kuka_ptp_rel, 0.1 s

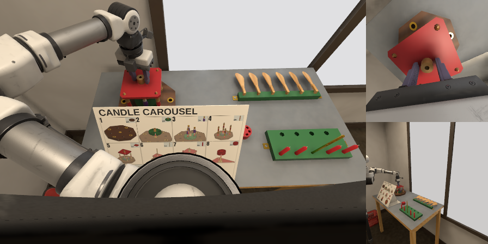R joints -69 105 97 106 78 79 -17, 712 140 162, 1 1 -100, -31 -95 -1, 42. Torso joints 658. Base. Head -2 60. Camera 237 -2 652, 50 -2 -87, -3 -100 0

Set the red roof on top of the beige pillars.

GRIP(42.1)
